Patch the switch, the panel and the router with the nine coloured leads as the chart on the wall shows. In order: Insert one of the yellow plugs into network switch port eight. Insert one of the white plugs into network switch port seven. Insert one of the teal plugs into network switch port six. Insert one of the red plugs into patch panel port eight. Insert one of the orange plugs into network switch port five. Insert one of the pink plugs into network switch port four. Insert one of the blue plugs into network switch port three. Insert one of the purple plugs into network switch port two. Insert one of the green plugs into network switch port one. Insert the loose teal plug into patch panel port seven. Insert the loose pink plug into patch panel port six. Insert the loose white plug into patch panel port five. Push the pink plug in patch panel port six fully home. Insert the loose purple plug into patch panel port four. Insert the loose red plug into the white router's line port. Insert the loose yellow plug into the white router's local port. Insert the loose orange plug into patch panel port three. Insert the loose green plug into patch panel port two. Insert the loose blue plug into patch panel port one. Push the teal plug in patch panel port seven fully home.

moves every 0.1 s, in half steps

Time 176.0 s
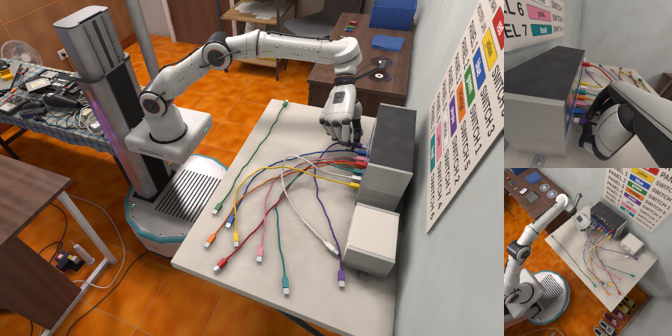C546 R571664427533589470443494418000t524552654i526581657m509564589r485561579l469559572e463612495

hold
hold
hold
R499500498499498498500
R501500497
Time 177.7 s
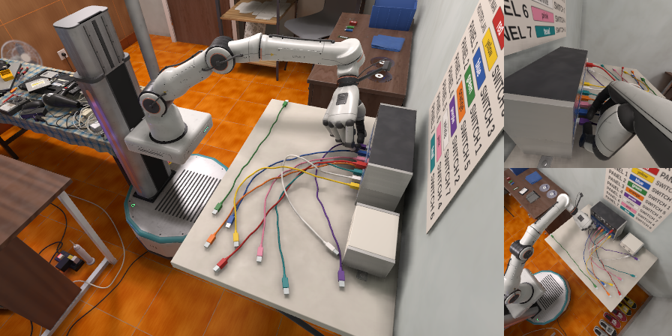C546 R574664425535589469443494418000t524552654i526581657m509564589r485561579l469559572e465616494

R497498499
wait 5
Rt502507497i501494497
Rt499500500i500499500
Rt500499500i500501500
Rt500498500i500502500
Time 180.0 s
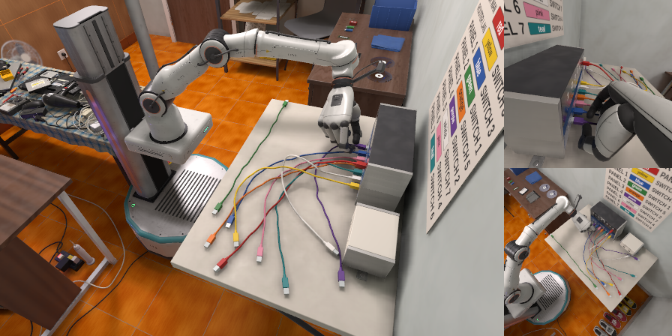C546 R570666426535589469443494418005t524549654i525586657m509563591r486561580l468559573e462610495

Rm500499508r500498505l501498505
Rm500500509r500497509l501498507
Rt500505500i500495500m500499510r500497510l501499508
Rt500505500
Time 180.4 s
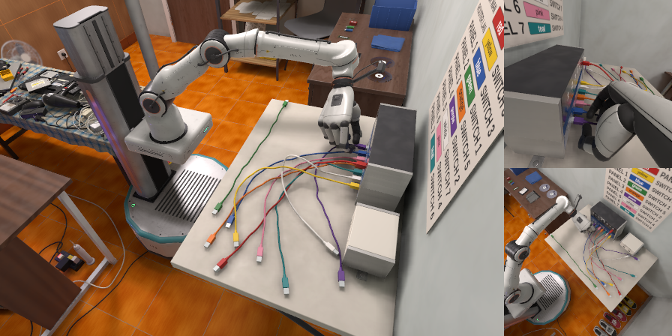C546 R570666426535589469443494418002t524550654i525584657m509562603r486557592l469556583e462610495

R497498499i500495500
R497498499t500503500i501494500
Rt500498500
Ri501494500
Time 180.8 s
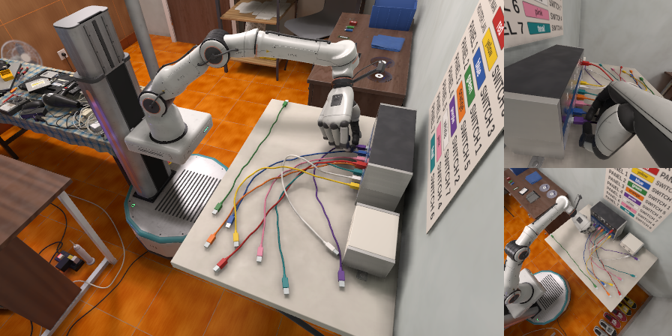C546 R570666426535589469443494418000t524551655i526579658m509561605r486557594l469556585e462610495

Rt500502499i500496498
Rt501510496i501492495m500500496r500501497l501500497
Rt502514494i502489493m500499495r500500496l501501496
Rt502513494i502489494r500500496
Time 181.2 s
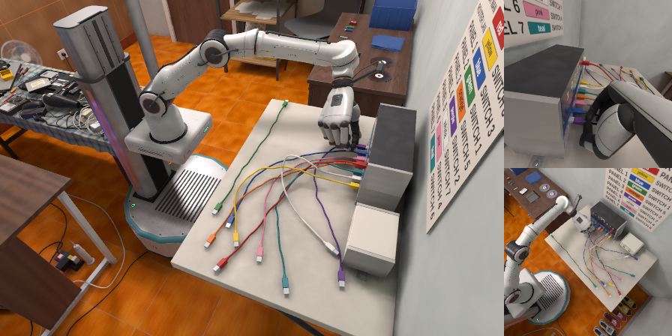C546 R570666426535589470443494418000t524553654i527575656m509561601r486557591l470556582e462610495

R499496498t502514493i502488493m500500495r500500496l501501496
R503496496t503516492i503487492m500500495r500500496
R506496495t503517492i503486492r500501496l501501497
R508496494m500500496r500501496l500501497
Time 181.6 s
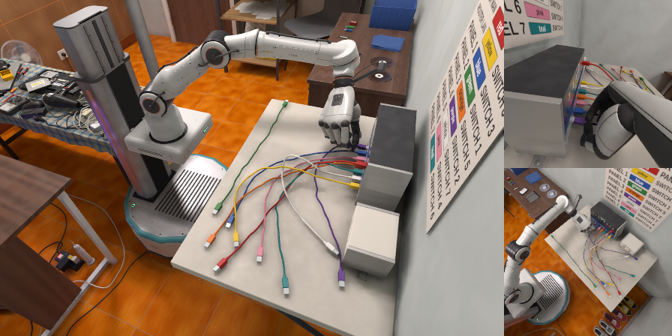C546 R571665426535589470443494418000t522554655i527575656m510561596r486558586l470557578e462611495

R509496491m500500496r500501496l500501497
R511498490m500500496r500501496l500501497
R515498489m500501496r500501496l500501497
R513498490
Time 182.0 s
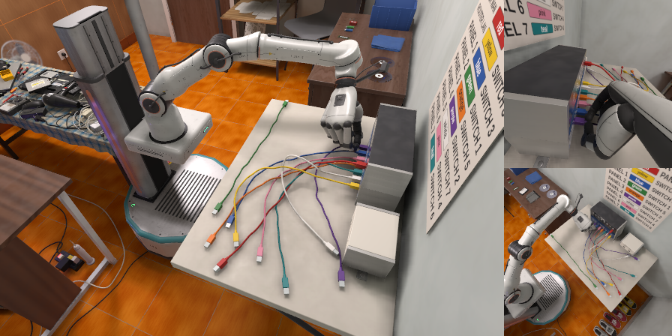C546 R572665425535589470443495418000t521554655i526575656m510562591r486559581l469559574e464614494

R514498491m500502498r499502498l500501498
hold
hold
R508498494500498500500m499501499r500501499
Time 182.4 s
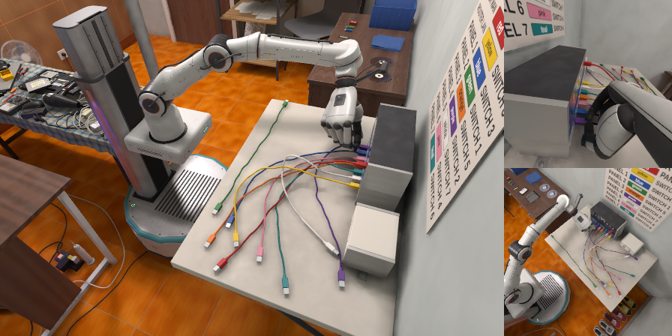C546 R573665425535589470443495418000t521555654i526576656m510563590r486560580l469560572e464615494

R504498494t505512494i502489494m499500502r500500501l501499501
R501498497t504502498i500500498m500499507r500500505l502496504
R496496502t504492500i499510500m500500509r500498511l501497510
R494490505t503490501i498512501m500499512r500498507l501498506
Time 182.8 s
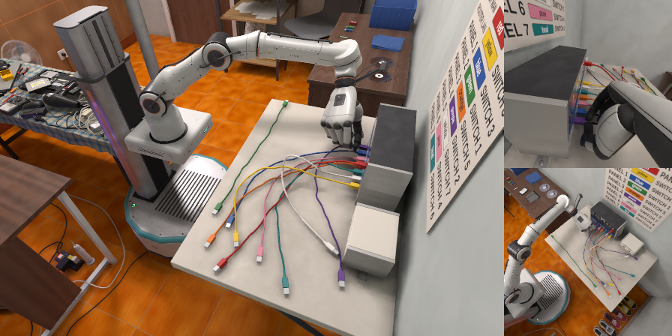C546 R572665426535589470443495418000t523553654i526581655m509563597r486559588l470556579e463613494

R490482507t502489502i498512502r500499503l500499504
R485466511t501494501i499505501m500498506r500500503l500500502
R480450514t500499500i500501500m500500503r500500503
R469430519500498500500t500501499i500499500l500500503
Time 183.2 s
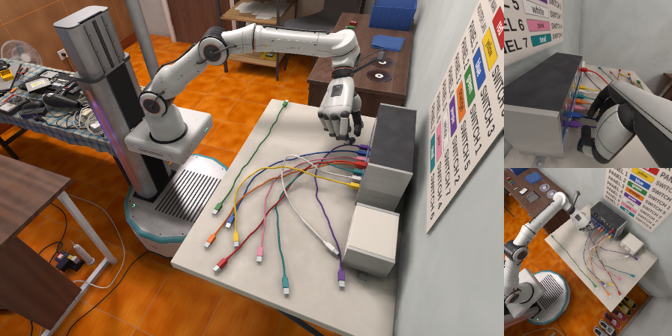C546 R569657428535589470444495418010t524544655i525589657m509561605r486558591l469556582e460609496

R462424523500492500500r500499502
R465436534502476499500r500499502
R474458543502462499500l501500501
R477470549502454499500
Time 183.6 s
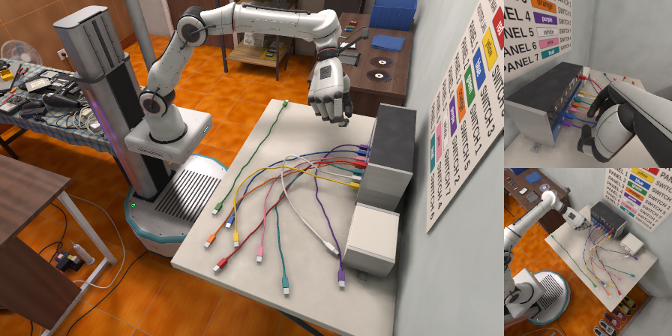C546 R563645437542588478462495408009t524545654i525588657m509562605r486557593l470556584e445593499

R478478557501446497500
R476484562503442496500
R466490567503438496500
R454494571504438498500
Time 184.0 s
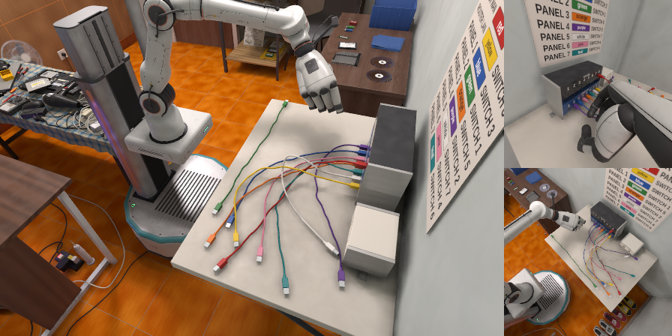C546 R557642452548588499506496400009t524545654i525588657m509562605r486557594l470556584e422580503

R439500578505438497500
R430506580505440497500
R422508577504446498500
R420512574504452500500
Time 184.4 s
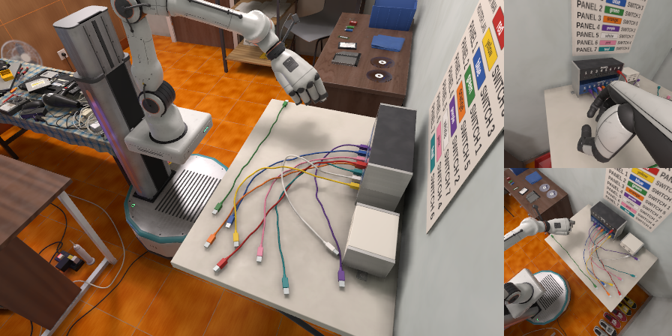C546 R542644471545587521547497412009t524545654i525588657m509562605r486557594l470556584e397575507

R423518570504456500500
R427522566504458500500
R432532561505460502500
R434546558505462502500
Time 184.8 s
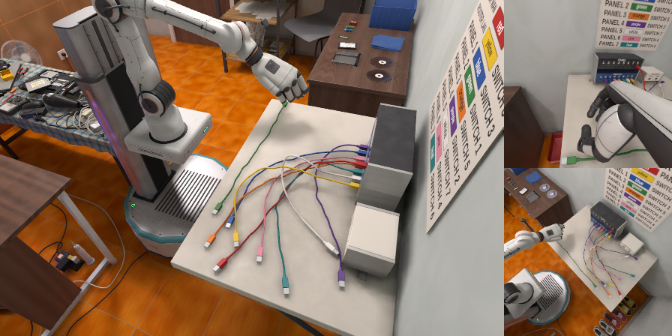C546 R526651486537586535571498430009t524545654i525588657m509562605r486557594l470556584e381576512

R445558548505468502500
R460564537504476500500
R477560522503486501500
R489550510503494501500
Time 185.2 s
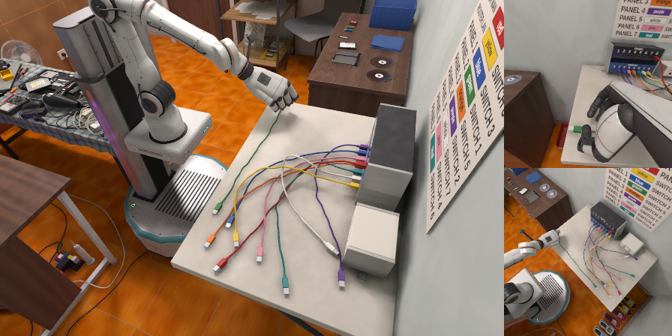C546 R518663493531586541581499441009t524545654i525588657m509562605r486557594l470556584e377576514

R496532502
hold
hold
hold
hold
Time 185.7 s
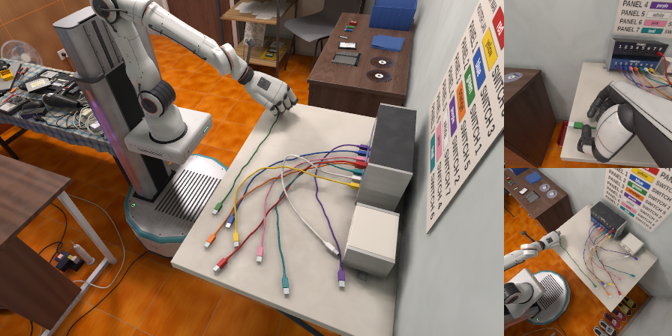C546 R518666493531586542581500441009t524545654i525588657m509562605r486557594l470556584e378576513

hold
hold
R500500500
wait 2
R500498500
R501502502i500499499
R502506504496498497500t500505499i501495498m500500498r500500498l500500498
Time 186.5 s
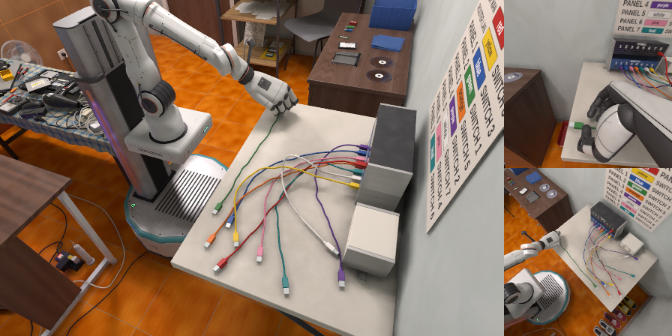C546 R518667493531586542581500441008t524545654i525588656m509562605r486557594l470556584e379576513

R503508505496500495500t499500500i500499500m499500500r500500501l500500501
R503508505496500495500t501506498i501494498m500500498r500500498l500500499
R502510504t500500501i500500501m500500501r500500501l500500501
R502510504498500496500t501504498i501495498m500500499r500500499l501500499
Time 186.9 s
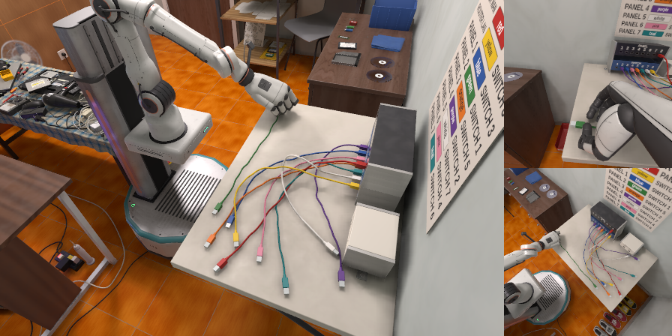C546 R519669494533586539581496441003t525549654i526584656m509561604r486557593l469556584e379576513

R503508505498500496500t500498501i500501501m500500502r500500501l501500501
R503508505r500500501
R503510505499500498500l500500501
R503508505
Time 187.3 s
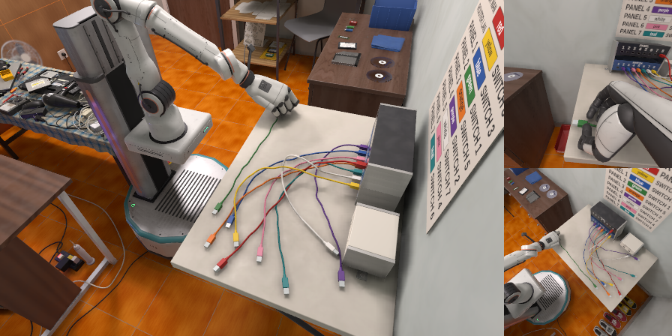C546 R520671496534586538581494442004t525548654i526585656m509561605r486557594l470556585e379576512

R503508505
hold
hold
hold
hold
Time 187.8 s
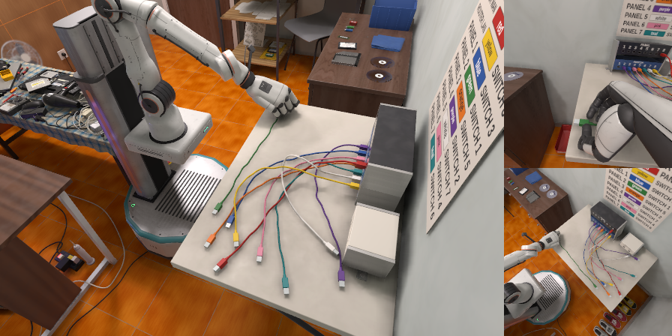C546 R520672496534586538581494442004t525548654i526585656m509561605r486557594l470556585e380576512

Rt500505500i500496500
Rt500506500
Ri500495500
Rt500500499i500499500
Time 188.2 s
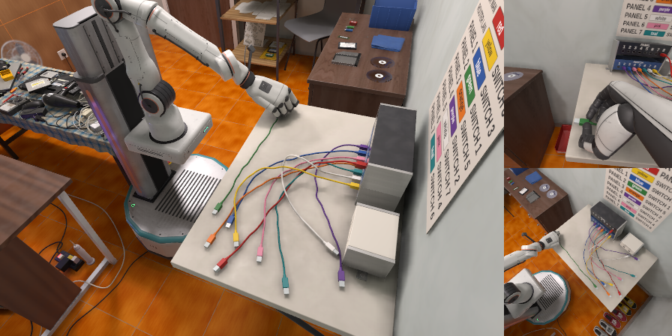C546 R520672496534586538581494442000t525551655i526583657m509561605r486557594l470556585e380576512

Rt500504497i501494497m500500497r500500497l500500498
Rt501509495i502490494m500499495r500500496l501500496
Rt501512494i502488493r500500496
R500498500m500500495r500500496l501501496
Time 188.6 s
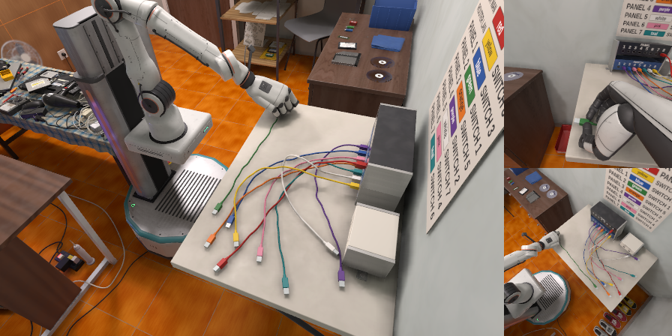C546 R520672496534586538581494442000t524551654i526581656m509561601r486557590l470556581e380576512

R500494500t501513494i502488494m500500495r500500496l501501496
R497486499r500500496
R497480499m500500496r500501496l500501497
R499474498t502513494m500500496r500501496l500501497
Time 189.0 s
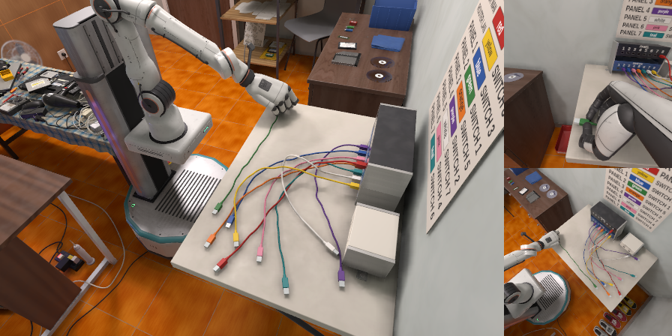C546 R520670496535586538581493442000t524551654i526581656m509561596r486557586l470557577e379576512

R500472500
R500472500m500501496r499501496l500501497
R500474500
hold
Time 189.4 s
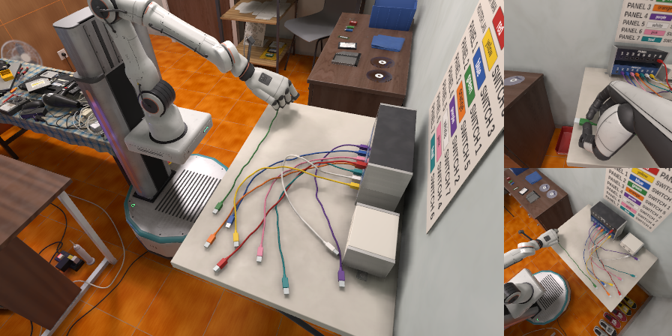C546 R520664496535586538581493441000t525551654i526581656m509562591r486558582l470558574e376576513

Rm500502498r500502499l500501499
hold
hold
R506492495500508500500r499502499
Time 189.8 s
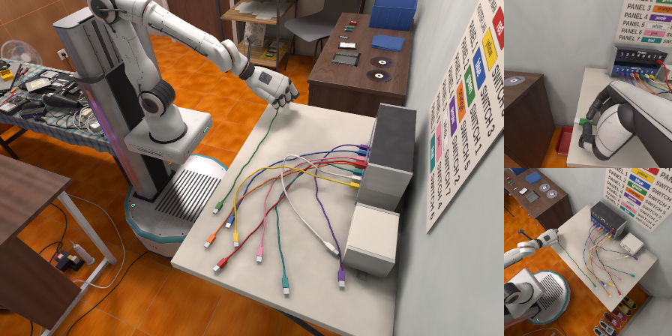C546 R521663496535586538580494441000t525551654i526581656m509564589r486560580l469559573e376576513

R515486489500516500500
R517484490498518501500
R519484489498520501500
R519484489500520500500
